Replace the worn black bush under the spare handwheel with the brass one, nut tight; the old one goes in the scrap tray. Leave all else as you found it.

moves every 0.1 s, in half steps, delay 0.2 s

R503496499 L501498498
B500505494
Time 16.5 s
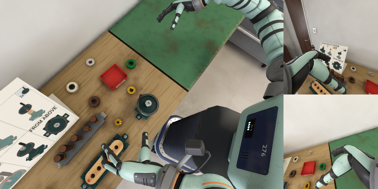C573 R536613356442555441459543580081t513490603i518589604m503590605e639610371 L502589244473573563595509530081t513510603i518411604m503411605e519569152

B501517480
B503532463
R495494485 B505545449
L494500483 B506552441
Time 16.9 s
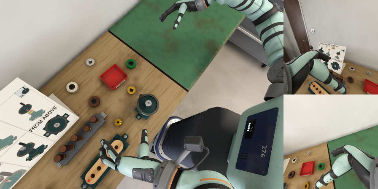C573 R539614356439555443463544582081t513490603i518589604m503590605e641609367 L501589247475573563596510526081t513510603i518411604m503411605e516569152

B505552441
B504546448
B503534461
B502518479
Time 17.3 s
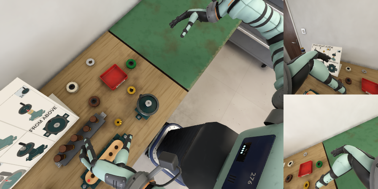C573 R548613347431556455478543587081t513490603i518589604m503590605e651609344 L491590245487573568599509510081t513510603i518411604m503411605e492569152

hold
hold
hold
hold
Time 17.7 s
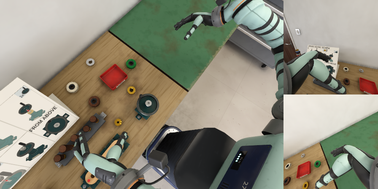C573 R551613347428555458482544588081t513490603i518589604m503590605e655610333 L489590248491573568600509504081t513510603i518411604m503411605e482569156

hold
hold
hold
hold
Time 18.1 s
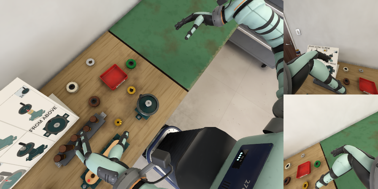C573 R551613346428555458482543588081t513490603i518589604m503590605e655610334 L489589248490573568599509504081t513510603i518411604m503411605e482569155

hold
hold
L501498496
L504504500500502494500
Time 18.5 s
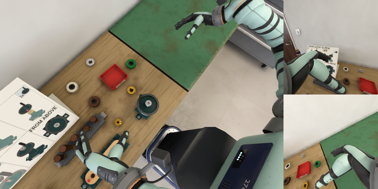C573 R551613347428555458482544588081t513490603i518589604m503590605e655610334 L489589248490573568599509504081t513510603i518411604m503411605e482569155

L512514502501504485500
L521524508502506477500e499508504
L533530510504506467500e497508501
L544536512506506455500e494516500
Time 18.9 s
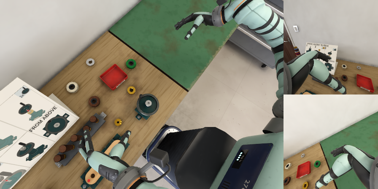C573 R551613346428555458482544588081t513490603i518589604m503590605e655610334 L491592249497573568600502502081t513510603i518411604m503411605e482570155

L555542512507506443500e493522497
L566540512507504430500e494524500
Re500502500 L577534512509502418500e494528500
L588524511509496407500e492530499
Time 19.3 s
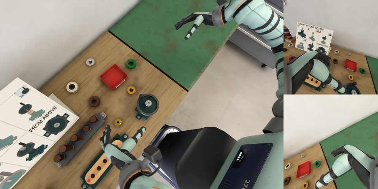C573 R551613347428555458482544588081t513490603i518589604m503590605e655610334 L503601252526565571594465498081t513510603i518411604m503410605e481573155

L590508510506490393500e494532498
L586488511504484382500e497534497
L577468512500476374500e496540494
L559452514493468365500e496544494
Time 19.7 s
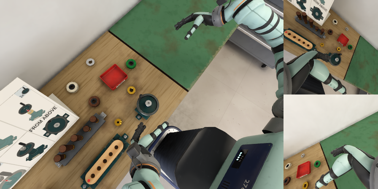C573 R551613347428555458482544588081t513490603i518589604m503590605e655610334 L522604256558529577546411499081t513510603i518411604m503410605e479579155

L533440519487462357500e497542490
L501436526482458354500e498546493
L470440529476454352500e499550491
L442454530473454351500e502550490
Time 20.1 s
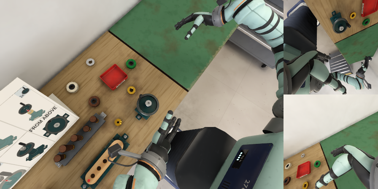C573 R551613346428555458482544588081t513490603i518589604m503590605e655610334 L532592260537481591447415504081t513510603i518411604m503410605e479586154

L419476527472452353500
L404502524470450357500
L396528515468452362500
L399550507467454370500
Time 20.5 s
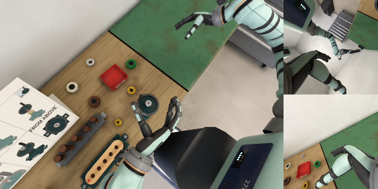C573 R551613346428555458482544588081t513490603i518589604m503590605e655609333 L516585267481493598402508482081t513510603i518411604m503410605e479595152

L409568498470454380500e509540488
L421580488470454391500e509540488
L437584481472458404500e509532488
L453582476473462417500e508526490
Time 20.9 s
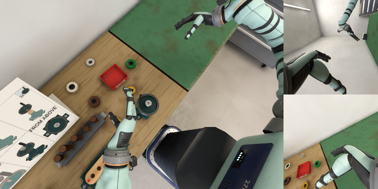C573 R551613346428555458482544588081t513490603i518589604m503590605e655609333 L494599268466544583458572445081t513510603i518411604m503410605e481603149

L467574475475466429500e507520492
L478566475479470441500e507518494
L487550478482476457500e504514495
L494536483488484470500
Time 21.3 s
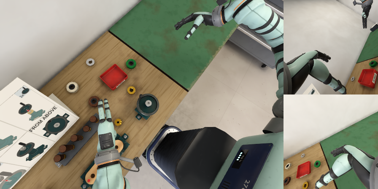C573 R551613346428555458482543588081t513490603i518589604m503590605e655609333 L485618263483575564520567428081t513510603i518411604m503410605e483609146

L498520489492490482500
L500506494
L501498496
hold
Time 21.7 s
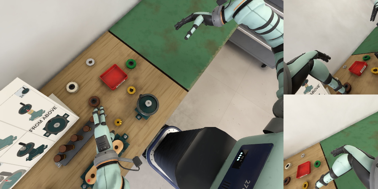C573 R551613346428555458482544588081t513490603i518589604m503590605e655610333 L484625260493582557540554426081t513510603i518411604m503410605e483611145

hold
hold
hold
L501494496
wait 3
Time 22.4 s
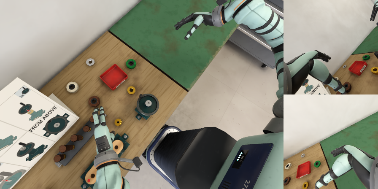C573 R551613346428555458482544588081t513490603i518589604m503590605e655609333 L484625260492582556540554426081t513510603i518411604m503410605e483611145

R497500486506492500500t500504501i500496501m500496500
R492502471515484499500t500510501i500490501m500490500
R487504461520478499500t500511501i500488501m500488500
R485504456522476498500t500513500i500488500m500488500
R483504453524474498500t500511500i500489500m500488500
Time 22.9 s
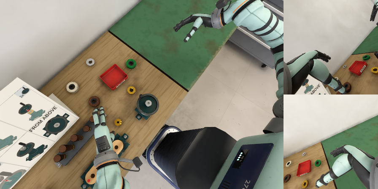C573 R550614344431558457477539589079t513494604i518584605m503585605e654610334 L484625260492582556540554426081t513510603i518411604m503410605e483611145

R483504453524472498500t500505500i500498500m500498500e477520504
R485506454524472498500t501521498i500487499m500492499e475520504
R485506454524472498500t500503500i500498500m500497500e475514504
R485506454524474498500t501516498i500489499m500492499e473512503
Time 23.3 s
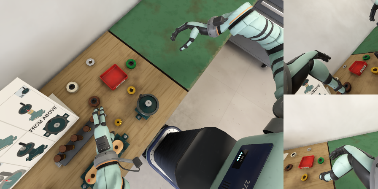C573 R547616334440567456460523589052t513507605i518571606m503572605e651613334 L484625259492582556540554426081t513510603i518411604m503410605e483611145

R484504451522474498500t500493500i500503500m500500501e471512504
R484506451522472498500m500501500
R485506454524472498500
R485506454524472498500
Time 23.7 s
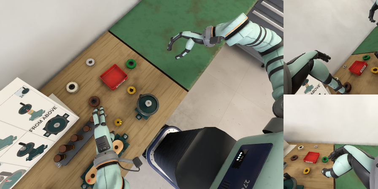C573 R543618324451576457443508582034t513519604i518563605m503567605e645616335 L484625259492582556540554426081t513510603i518411604m503410605e483611145

R483506453524474498500i500501500
R484504451524474498500
R484504451524474498500
R486506452522472498500e458514499
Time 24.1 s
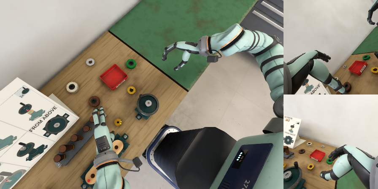C573 R540621314460584463427495568046t513510604i518568605m503569605e639617336 L484625259492582556540554426081t513510603i518411604m503410605e483611145

R486506452522472498500
R486506452524474498500
R484506451524474498500
R484506451522472498500
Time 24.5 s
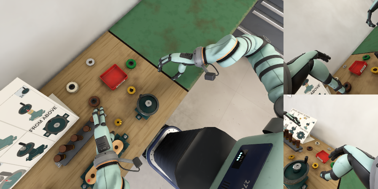C573 R536623304469591472415486550046t513510604i518568605m503569605e630619336 L483625259492582556540554426081t513510603i518411604m503410605e483611145

R486506452524472498500
R486506452524474498500
R486506452522474498500
R487506455522474498500
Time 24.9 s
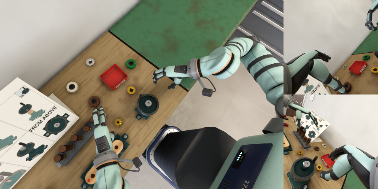C573 R533625294475595484406480528046t513510604i518568605m503569605e620620336 L483625259492582556540554426081t513510603i518411604m503410605e483611145

R488506457520476497500
R492504465516482497500
R496502477511486500500e476508491
R499498487e488510493
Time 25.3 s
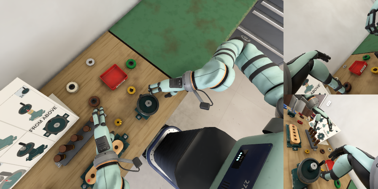C573 R530627284479598496402479506046t513510604i518568605m503569605e609619334 L483625259492582556540554426081t513510603i518411604m503410605e483611145

R501498496502498501500
hold
hold
hold
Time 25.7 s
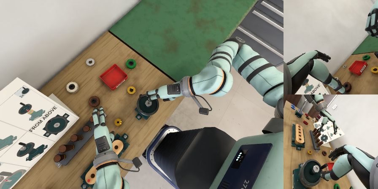C573 R529628281479598500402479499046t513510604i518568605m503569605e606620333 L483625259492582557540554426081t513510603i518411604m503410605e483611145

hold
R503496499
R504494500
hold
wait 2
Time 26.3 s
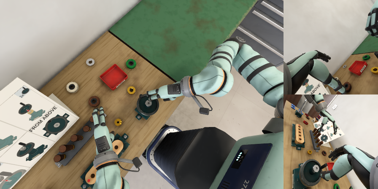C573 R529627281479598500402479499046t513510604i518568605m503569605e606619333 L483625259492582557540554426081t513510603i518411604m503410605e483611145

R494506498500486494500t500502500i500499500
R487514500502472488500t500512499i500493499m500497499
R487518501502468488500t500503500i500498500m500498500
R487518501502466488500t500510499i500494500m500496500
R487518501502466488500t500496501i500501501m500499501
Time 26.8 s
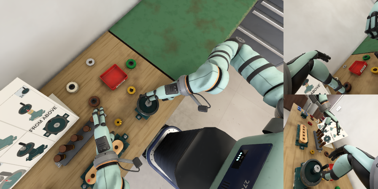C573 R527629281484599499402484489042t513513604i518566605m503568605e605619333 L483625259492582557540554426081t513510603i518411604m503410605e483611145

R487520500504468489500i500501500
R487526500504466489500
R489532500504466489500t500498500e482518485
R491540501503470493500
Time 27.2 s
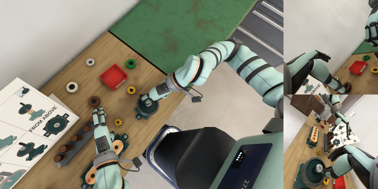C573 R524634282493600498407493464038t513515605i518564606m503566605e603620332 L483625259492582557540554426081t513510603i518411604m503410605e483611145

R495548502501472496500
R499546504501478498500
R501538503500484500500
R502520501
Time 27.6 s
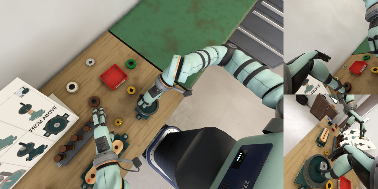C573 R522644282500600500418500442040t513513605i518565605m503566605e601625329 L483625259492582557540554426081t513510603i518411604m503410605e483611145

hold
R503498499
R503498499500498500500
hold
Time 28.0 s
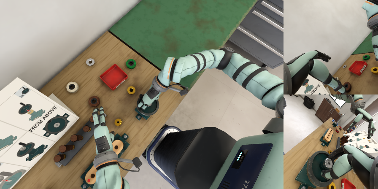C573 R522649282500600500423500437040t513513605i518565605m503566605e601628327 L483625259492582557540554426081t513510603i518411604m503410605e483611145

hold
R501496503502500501500t500503500i500498500m500497500
Rt500505500i500495500m500495500
Rt500505500m500495500
Rt500505500i500495500m500495500
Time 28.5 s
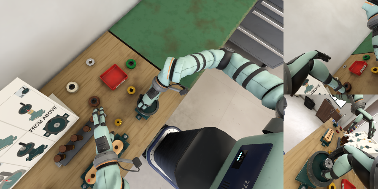C573 R522649282500600500423500436039t513514605i518565605m503566605e601628327 L483625259492582557540554426081t513510603i518411604m503410605e483611145

Rt500505500i500495500m500495500
Rt500504500m500495500
Rt500505500m500495500
Rt499500500i500501500m500495500
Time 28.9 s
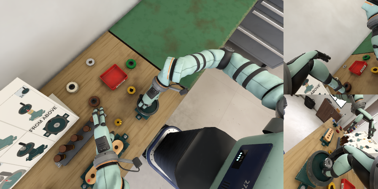C573 R522649283500600500423500436027t513519605i518559605m504559605e601628327 L483625259492582557540554426081t513510603i518411604m503410605e483611145

Rm500495500
Rm500494500
Rt502518495i499488497m500495498
R502498501500496500500t503531488i499480494m500491495
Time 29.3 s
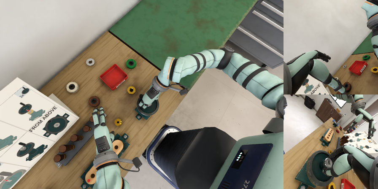C573 R522649283500600500423500436024t513520605i518559605m503554606e601628327 L483625259492582557540554426081t513510603i518411604m503410605e483611145

R502498501500476500500t502524492i500485496m500493496
R503496499500458500500t502526490i500484495m501492496
R501496496500450500500t504528488i500480493m501491496
R501496496500446500500t503530487i499478492
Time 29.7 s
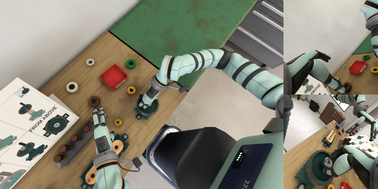C573 R522649283500600500432500427018t513524604i518558605m503552605e600628327 L483625259492582557540554426081t513510603i518411604m503410605e483611145

R504496495500446500500t503532485i498477491e466494487
R504496495500448500500t501535482i498474489m501491496
R506496496500448500500t501538479i500471487m501491495
R506496496500446500500t499539477i502470486m501491495
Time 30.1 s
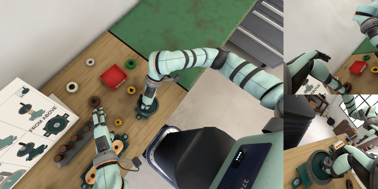C573 R521649283500600500465500406017t517525604i515558605m503549604e595626326 L483625260493582556540554426081t513510603i518411604m503410605e483611145

R508496495500446500500
R508496495502450501500t495539477i501469485m500493496
R510496495502468501500
R510496497
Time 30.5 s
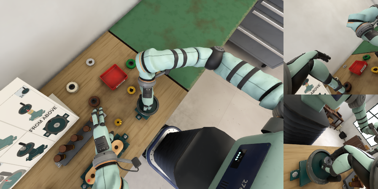C573 R521649283500600500503500400014t521526604i515558605m504547603e587622323 L483625259493582557540554426081t513510603i518411604m503410605e483611144

R509496499500496500500
hold
Rt504538478i500470486m502488494
R503496499t504530487i499477491m502490496
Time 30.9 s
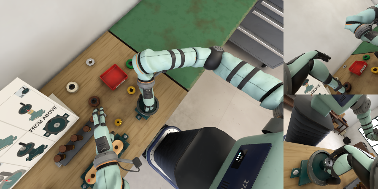C573 R521649282500600500513500401016t510526604i517558605m502552605e584620322 L483625259492582557540554426081t513510603i518411604m503410605e483611145

Rt503511497i500492498m500496499
Rt502499500i500501500m499500500
R504496501500502500500t503499500i501502500m499501500
Rt502499500i500502500m500502500
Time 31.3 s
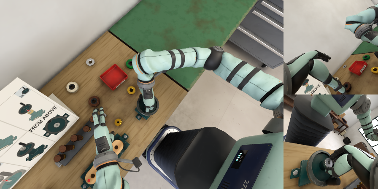C573 R521649282500600500513500401018t507525604i516557605m503553605e584620322 L483625259492582557540554426081t513510603i518411604m503410605e483611145

Rt502499500i500502500
R504496500502504501500t502494500i500506500m500505500
R506494500502526501500t503487500i501511500m500512499
R508492501500546500500t504489500i501508500m501511500
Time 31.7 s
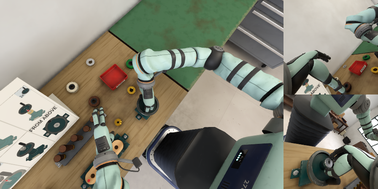C573 R522649282500600500512500401023t509522604i517561605m502555605e584620322 L483625259492582557540554426081t513510603i518411604m503410605e483611145

R508494501497534501500t502494500i501503500m501507500
R504496500499512502500t501499500i500498500
R502496501500502500500i500496500
Rt500501501i500497500
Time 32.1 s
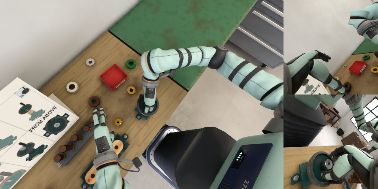C573 R523648282500600500489500401043t512512604i518569605m503566605e590622325 L484625259492582557540554426081t513510603i518411604m503410605e483611145

R501498498
R504498501
R518498515
R533498527e527508512
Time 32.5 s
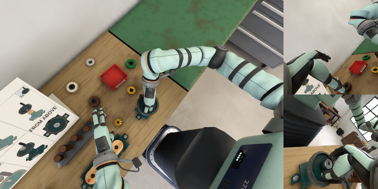C573 R522648282500600500488500401041t512512605i518566605m503566605e590622325 L483625259493582557540554426081t513510603i518411604m503410605e483611145

R532498523
R526498516m501495500
R516500519m501491500
R507500522m501489499
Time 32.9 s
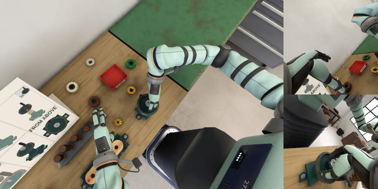C573 R527648286500600500488500401044t512513605i518566605m503573606e594623327 L483625259492582557540554426081t513510603i518411604m503410605e483611145

R497498525m500488499
R486498525m499487498
R475500521m498487498
R467500515m496489498
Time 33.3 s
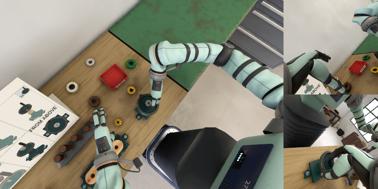C573 R529648290500600500489500401043t512513605i518566605m507570606e596623328 L484625259492582557540555426081t513510603i518411604m503410605e483611145

R459500506m495492498
R461502496
R471502485m497502500
R481500478i499506500m499506501
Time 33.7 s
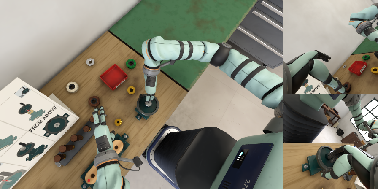C573 R522648293500600499489499401035t512513605i518562605m504558603e592621327 L483625260492582556540554426081t513510603i518411604m503410605e483611145

R490498475i499509501m500508502
R495498474i500512501m500510502
R503498474i501515502m499509502
R515498476i501516501m500502500
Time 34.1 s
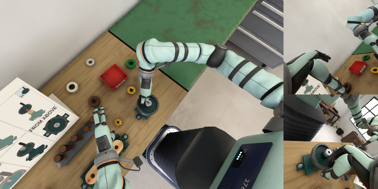C573 R518648291500600500488500401034t512513605i516556604m504563605e588620325 L484625260492582556540554426081t513510603i518411604m503410605e483611145

R529498481i502513500
R537498488m500498500
R537498497i502501500 L507496503500500500500
R533498502i501496500
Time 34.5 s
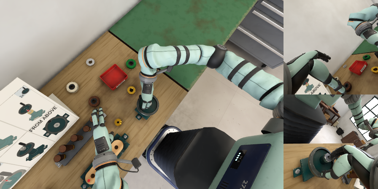C573 R521648286500600500488500401045t512513605i517574605m503567605e589622325 L483625259493582557540555426081t513510603i518411604m503410605e483611144

R529500507i500492500m502494499
R526500512m502491499
R517498517i500495500m502489498 L504496501
R507498522m501488498
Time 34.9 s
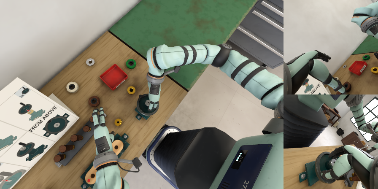C573 R527648286500600500488500401046t512513605i518569605m503573606e595623327 L483625259493582557540554426081t513510603i518411604m503410605e483611145

R495498524i500499500m500488498
R485496524m499489498
R475496521m497491498
R467500513
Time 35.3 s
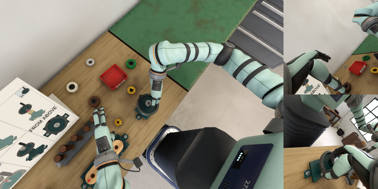C573 R529648290500600500489500401041t512513605i518566605m507565605e597622329 L484625259493582557540554426081t513510603i518411604m503410605e483611145

R464502504m497500500
R467502496m498503501
R473502488m498504502
R478500479i499507501m500506502
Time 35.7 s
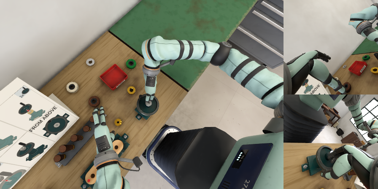C573 R522648293500600499489499401035t512513605i519561605m504559603e592620327 L484625260493582557540554426081t513510603i518411604m503410605e483611145

R488498474i499510501
R495498473i500512501m500505501
R507500475i501515501
R518498479i501513501e507514498
